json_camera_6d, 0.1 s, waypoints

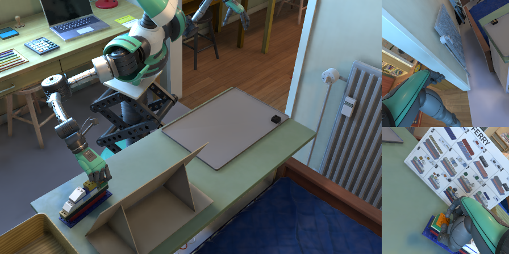R -323 188 1394, -1 78 63, 81 37 -45, 8, tips 18 31 106, 18 63 107, 6 45 62, -10 43 56, -22 42 51. L 234 -538 2068, -1 77 64, -92 -25 29, 96, tips 15 12 123, 21 -106 124, 4 -106 125, -13 -107 122, -28 -104 102. Base. Camera 1115, 1 -77 -64
{"right": {"position": [-0.323, 0.188, 1.394], "rotation": [0.582, -0.503, 0.639, 0.813, 0.374, -0.446], "gripper": 0.008, "thumb": [0.018, 0.031, 0.106], "index": [0.018, 0.063, 0.107], "middle": [0.006, 0.045, 0.062], "ring": [-0.010, 0.043, 0.056], "little": [-0.022, 0.042, 0.051]}, "left": {"position": [0.234, -0.538, 2.068], "rotation": [-0.384, 0.585, -0.714, -0.923, -0.254, 0.288], "gripper": 0.096, "thumb": [0.015, 0.012, 0.123], "index": [0.021, -0.106, 0.124], "middle": [0.004, -0.106, 0.125], "ring": [-0.013, -0.107, 0.122], "little": [-0.028, -0.104, 0.102]}, "base": [0.000, 0.000, 0.000]}

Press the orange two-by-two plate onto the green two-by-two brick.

{"right": {"position": [-0.324, 0.199, 1.405], "rotation": [0.580, -0.506, 0.638, 0.814, 0.380, -0.439], "gripper": 0.000, "thumb": [0.018, 0.034, 0.104], "index": [0.019, 0.057, 0.106], "middle": [0.006, 0.045, 0.063], "ring": [-0.009, 0.041, 0.057], "little": [-0.022, 0.042, 0.051]}, "left": {"position": [0.234, -0.538, 2.066], "rotation": [-0.384, 0.586, -0.713, -0.923, -0.254, 0.288], "gripper": 0.096, "thumb": [0.015, 0.012, 0.123], "index": [0.021, -0.106, 0.124], "middle": [0.004, -0.106, 0.125], "ring": [-0.013, -0.107, 0.122], "little": [-0.028, -0.104, 0.102]}, "base": [0.000, 0.000, 0.000]}
